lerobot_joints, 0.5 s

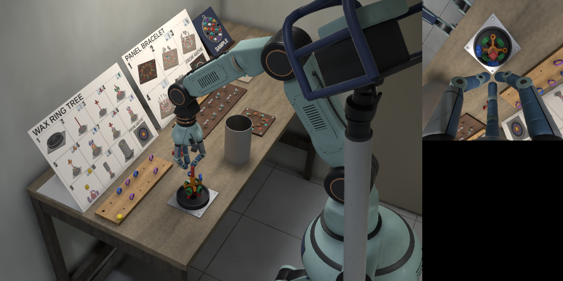R joints 4 19 103 7 53 -18, 442 -9 110, -7 9 -99, 98 17 -5, 11, tips 0 -14 146, 12 6 146, -11 7 146. Torso joints 228. Base. Camera -63 1022 1186, 29 -70 -65, -92 -39 1
{"j1.pos": 3.9, "j2.pos": 18.9, "j3.pos": 103.2, "j4.pos": 7.2, "j5.pos": 52.6, "j6.pos": -18.2, "grip.pos": 7, "thumb_x.pos": 0.0, "thumb_y.pos": -13.7, "thumb_z.pos": 146.4, "index_x.pos": 11.6, "index_y.pos": 6.3, "index_z.pos": 146.4, "middle_x.pos": -11.3, "middle_y.pos": 6.5, "middle_z.pos": 146.4, "t1.pos": 228.3, "forward.pos": 0.0, "left.pos": 0.0, "turn_left.pos": 0.0}

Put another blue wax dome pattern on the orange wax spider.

{"j1.pos": -1.2, "j2.pos": 25.7, "j3.pos": 92.1, "j4.pos": 4.4, "j5.pos": 54.6, "j6.pos": -51.7, "grip.pos": 11, "thumb_x.pos": 0.0, "thumb_y.pos": -15.7, "thumb_z.pos": 146.4, "index_x.pos": 14.0, "index_y.pos": 7.4, "index_z.pos": 146.5, "middle_x.pos": -13.7, "middle_y.pos": 8.4, "middle_z.pos": 146.5, "t1.pos": 228.2, "forward.pos": 0.0, "left.pos": 0.0, "turn_left.pos": 0.0}
